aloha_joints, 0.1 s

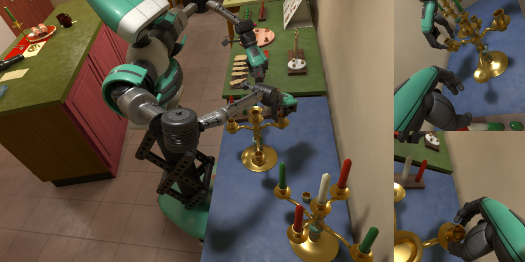R joints 101 42 -111 100 92 -38 4, 508 -61 252, 0 0 -100, 60 80 0, 35, tips 16 22 124, 24 73 125, 6 72 125, -10 40 66, -22 40 59. L joints 102 74 -108 124 96 -46 -14, 398 166 274, 0 1 -100, -49 87 1, 42, tips 16 -18 124, 23 -75 125, 6 -75 125, -10 -40 66, -21 -39 60. Torso joints 344. Base. Camera 503 -862 1022, -29 65 -70, 96 20 -22
[1.788, 1.284, -1.882, 2.167, 1.678, -0.803, -0.242, 0.44, 0.016, -0.018, 0.124, 0.023, -0.075, 0.125, 0.006, -0.075, 0.125, -0.010, -0.040, 0.066, -0.021, -0.039, 0.060, 1.763, 0.742, -1.931, 1.743, 1.600, -0.656, 0.063, 0.37, 0.016, 0.022, 0.124, 0.024, 0.073, 0.125, 0.006, 0.072, 0.125, -0.010, 0.040, 0.066, -0.022, 0.040, 0.059, 0.344, 0.000, 0.000, 0.000]

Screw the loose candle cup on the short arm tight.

[1.790, 1.285, -1.880, 2.168, 1.680, -0.806, -0.241, 0.44, 0.016, -0.018, 0.124, 0.023, -0.076, 0.125, 0.006, -0.075, 0.126, -0.010, -0.041, 0.065, -0.021, -0.039, 0.060, 1.577, 0.718, -1.691, 1.569, 1.892, -0.864, -0.599, 0.37, 0.016, 0.022, 0.124, 0.024, 0.073, 0.125, 0.007, 0.072, 0.125, -0.010, 0.040, 0.065, -0.021, 0.039, 0.060, 0.343, 0.000, 0.000, 0.000]
